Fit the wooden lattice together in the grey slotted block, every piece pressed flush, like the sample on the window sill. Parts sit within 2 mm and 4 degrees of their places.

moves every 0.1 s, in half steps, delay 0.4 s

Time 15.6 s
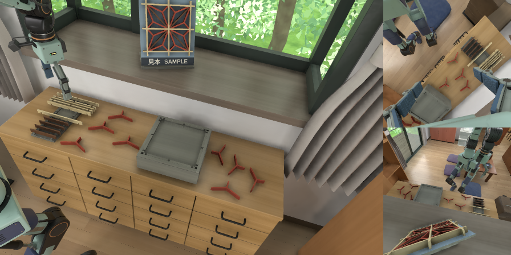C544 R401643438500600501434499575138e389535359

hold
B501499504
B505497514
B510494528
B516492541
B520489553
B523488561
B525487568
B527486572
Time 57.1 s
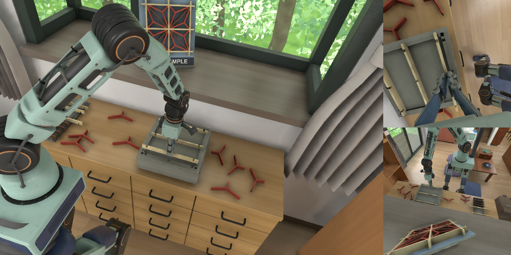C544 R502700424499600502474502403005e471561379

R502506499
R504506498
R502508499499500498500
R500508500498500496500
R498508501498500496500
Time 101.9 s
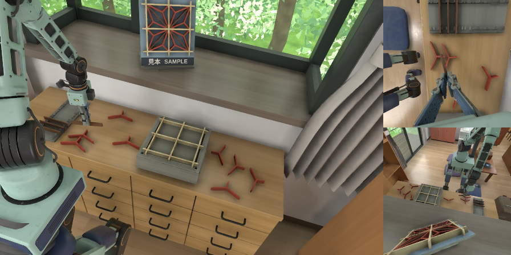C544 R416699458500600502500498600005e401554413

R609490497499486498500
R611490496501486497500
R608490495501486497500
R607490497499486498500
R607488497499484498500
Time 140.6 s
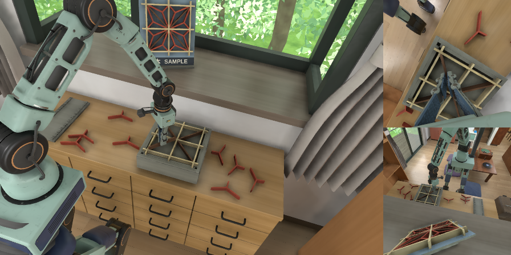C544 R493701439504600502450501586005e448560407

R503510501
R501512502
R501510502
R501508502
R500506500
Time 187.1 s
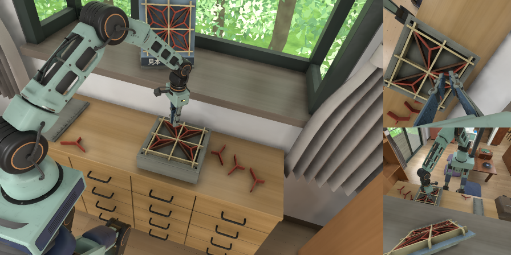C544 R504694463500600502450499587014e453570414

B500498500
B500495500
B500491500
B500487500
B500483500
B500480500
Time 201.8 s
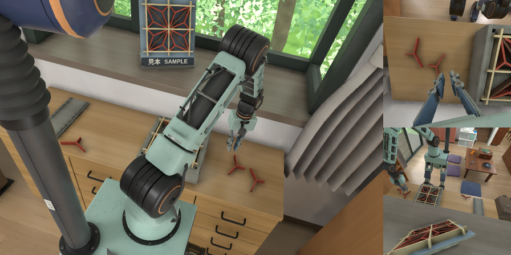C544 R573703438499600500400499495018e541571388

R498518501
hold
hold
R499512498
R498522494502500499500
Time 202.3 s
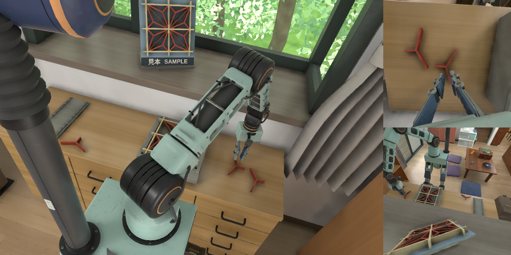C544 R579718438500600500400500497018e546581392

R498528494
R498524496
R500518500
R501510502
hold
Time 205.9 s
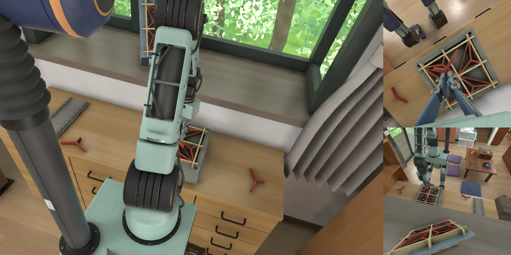C544 R506688436500600498417501556005e496548384

R500518500
hold
hold
hold
hold
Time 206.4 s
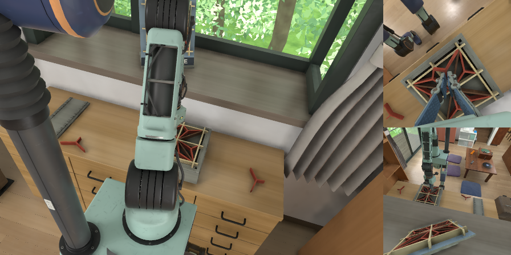C544 R499698436499600497420501561005e494553391

R498500501502500499500
R497500503502502499500
R499502503501502497500
R501506502499500498500
R500508500497500499500
R500510500
R501508502498500501500
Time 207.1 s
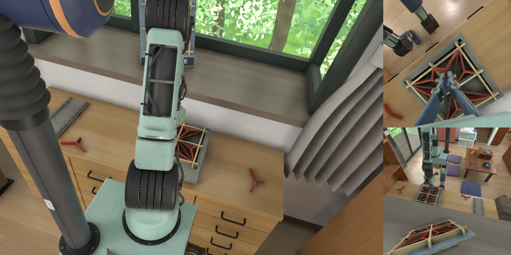C544 R499698436499600498421501561005e493553391

R503504503498498501500
R504502505499498498500
R502500504500498494500
R496500502499500492500
R496502500
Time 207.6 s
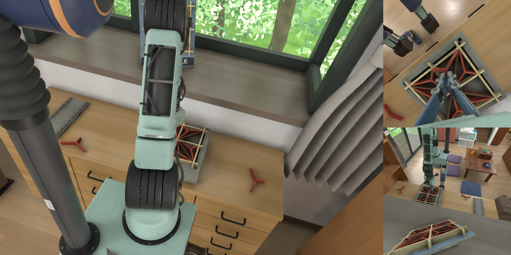C544 R499700436500600497421502561005e493555393

R497502499502500499500
R499504498506500504500
R501504497509500505500
R503506497508500503500
R501506497505500502500
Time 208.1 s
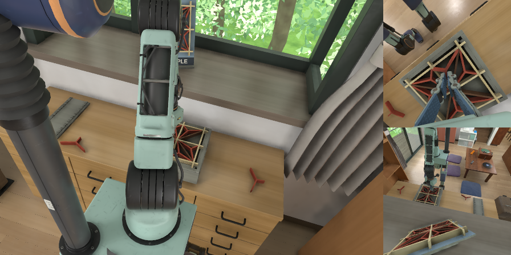C544 R499701437504600496421506560005e489556394

R499508498
R500506500
hold
hold
hold
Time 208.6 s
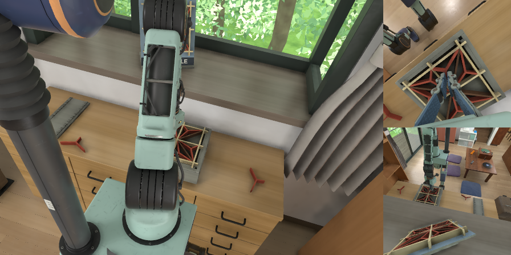C544 R499702436501600502421500561005e493555393

R500500500500500500510
R500500500500500500508
hold
hold
hold
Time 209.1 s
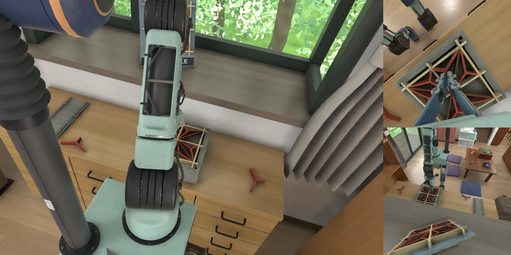C544 R499703436501600502420500561008e493555393

hold
R500492500
R498486496
R487490484498500501500
R478500472496500502500
R483508479
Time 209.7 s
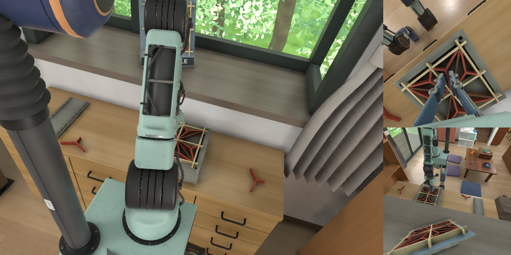C544 R499702436501600502420500561014e493555393

R494512492
R499512498
R500506500
R501504502
hold
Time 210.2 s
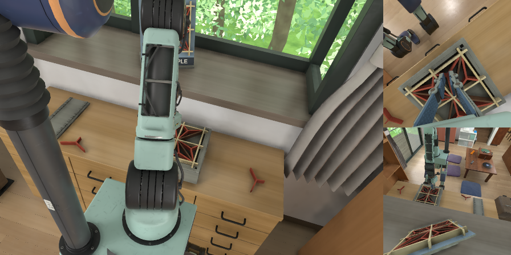C544 R496702432501600500420500561014e491554391

hold
R500484500500500500504
R494464502
R471450508500498500500
R443452515500494500500
R420476520500492500500
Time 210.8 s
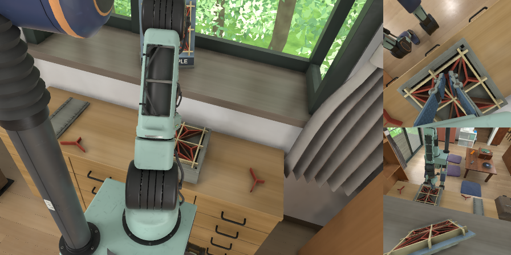C544 R496703432500600500420500561014e491553391

R408502524500492500500
R400516526498490501500
R400518526500490500500
R400520526500490500500
R402518525500490500500
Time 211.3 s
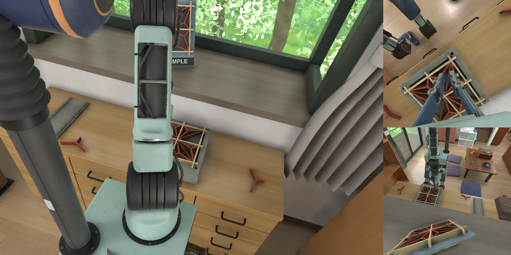C544 R482693435500600500418500557018e482550386

R405518526501490502500
R402518525503490501500
R402518525503490501500
R400516526501490502500
R400516526501490502500
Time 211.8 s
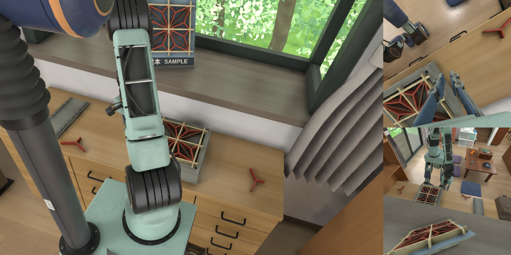C544 R454698442501600499413501549018e468558392

R402518525500490500500
R400518526500490500500
R403518527503490501500
R402518525503490501500
R404522524501490502500
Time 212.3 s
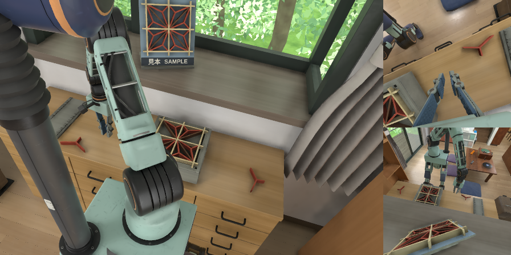C544 R430703447500600500409500542018e456567394

R428540519501492502500
R450554514
R474548506503498501500
R491534504
R501516502
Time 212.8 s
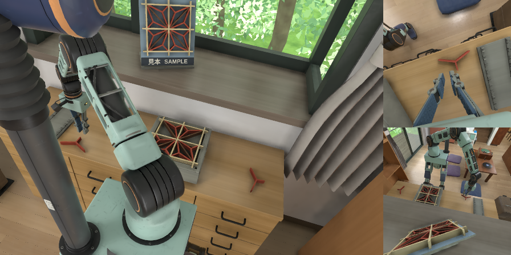C544 R401709454501600499405501532018e441587398

R503506501501500502500
hold
R500498500
hold
hold
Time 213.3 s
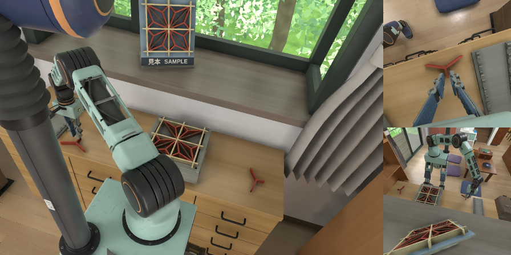C544 R396718455500600500405500530018e438595400

R499512498
R501524497
R501530497502502499500
R500526500
R500518500
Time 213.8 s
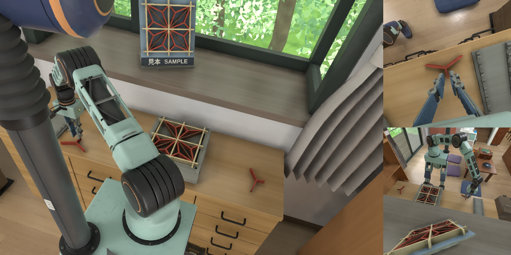C544 R396718455500600500405500530018e438595400

R500510500
hold
R500502500
R500500500500500500482
hold
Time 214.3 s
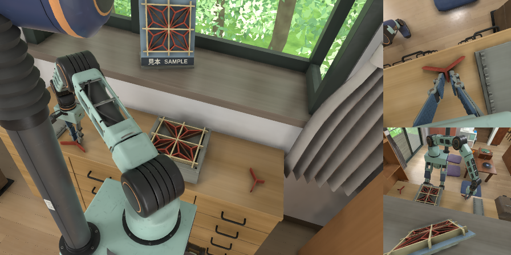C544 R396725455500600501405500531018e437599400

R500500500
hold
hold
hold
hold
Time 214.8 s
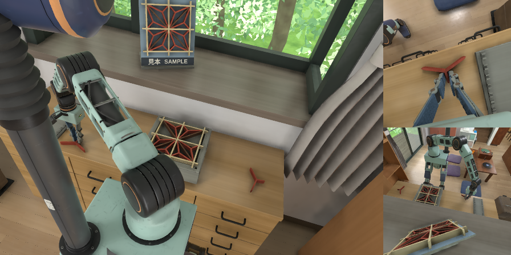C544 R396725455500600501405500531005e437599400

hold
R502480499500498500500
R508456499500494500500
R526434500501480502500
R548430500498464501500
R567442501497452499500
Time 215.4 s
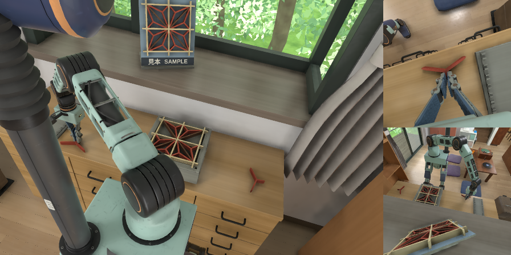C544 R396725455500600501405500531005e437597400

R581462502497444499500
R584472500498438501500
R584474500500438500500
R582476501500438500500
R582476501497438499500
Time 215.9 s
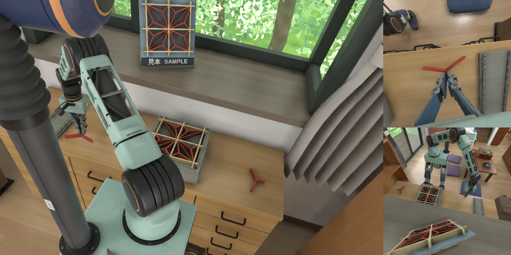C544 R408709455499600501400499501005e449580400

R585476502499438498500
R584476500500438500500
R584476500500438500500
R582476501498440501500
R584476500498438501500
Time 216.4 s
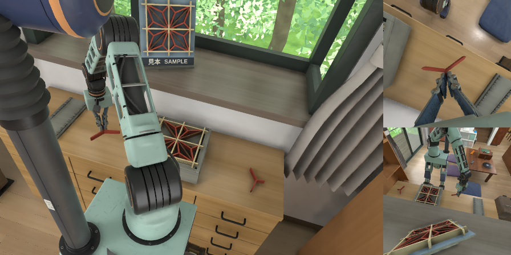C544 R431702456499600501416500445005e469570402

R584476500500438500500
R584476500500438500500
R582476501500438500500
R583476503500438500500
R583476503500438500500
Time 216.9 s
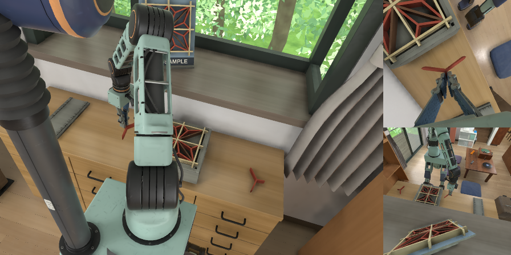C544 R454695456498600501461500408005e489563400

R582482501500440500500
R580492500500442500500
R563520500501452502500
R544548502501466502500
R522550502502480499500
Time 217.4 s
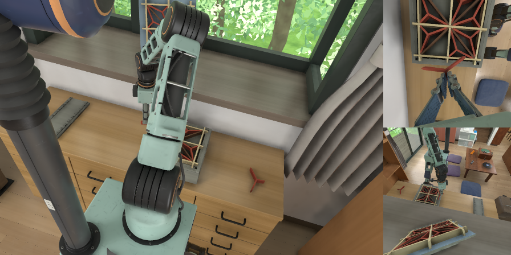C544 R477689457497600501519501402005e508560396

R507534501
R498518501
hold
hold
hold
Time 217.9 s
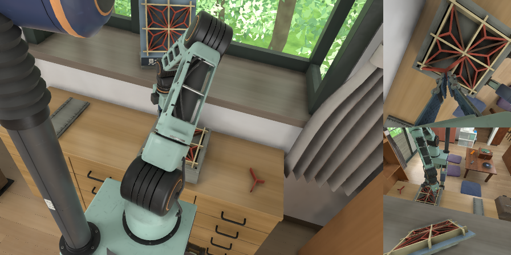C544 R489696458496600500550502413005e517566398

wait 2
R496502502501500502500
R496504502
R498506501502500504500
R500508500
R502510499499500503500
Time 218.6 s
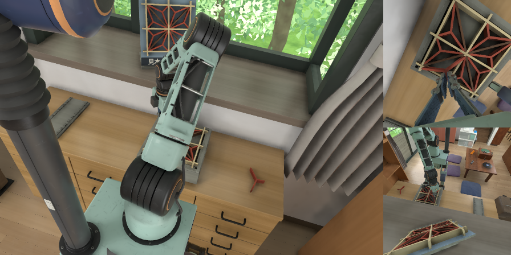C544 R489698458497600501550503413005e516566399

R502508499
R505504496501498502500
R505500496498496501500
R502500499494498502500
R499502503492500501500
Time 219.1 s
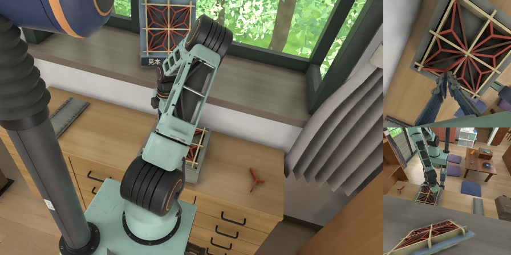C544 R489700458494600501550504413005e518568400

R500502504
R498502505501502497500
R498504501504502494500
R497506499505500491500
R497506499503500492500
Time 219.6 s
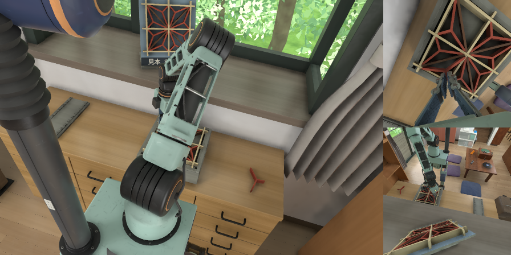C544 R490701458493600497551501414005e520570401

R497508497502500495500
R499508498
R500506500
hold
hold
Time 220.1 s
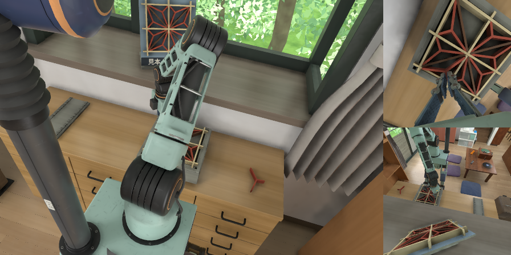C544 R489702458499600500550501414005e515568401

hold
R500500500500500500510
R500500500500500500508
hold
hold
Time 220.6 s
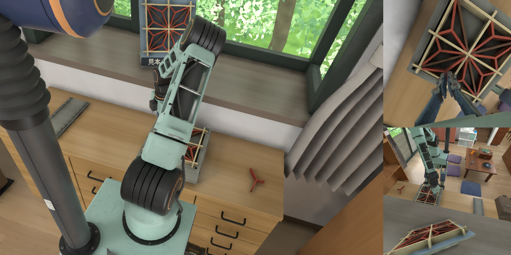C544 R489703458499600500550501414005e514569402

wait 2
R499492498
R503486501
R517490510
R531500518
R522510512
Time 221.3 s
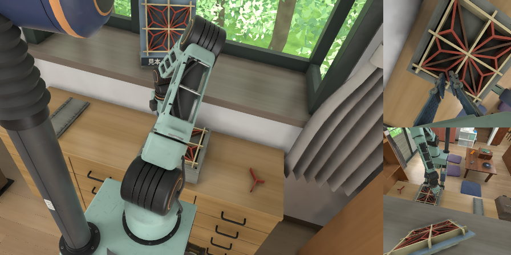C544 R489703458499600500550501414014e514568401

R508514503502502499500
R500512500
hold
hold
R500484500500500500504
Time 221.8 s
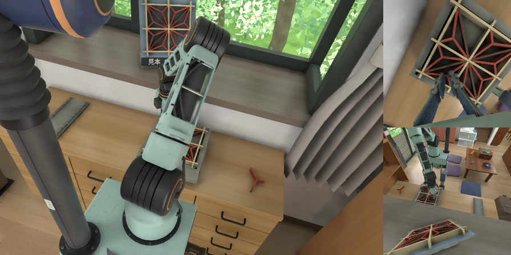C544 R493702460499600501550501413014e517570402

R507464497500502500500
R530448488500514500500
R556448477500528500500
R578470468498540501500
R592494460498548501500
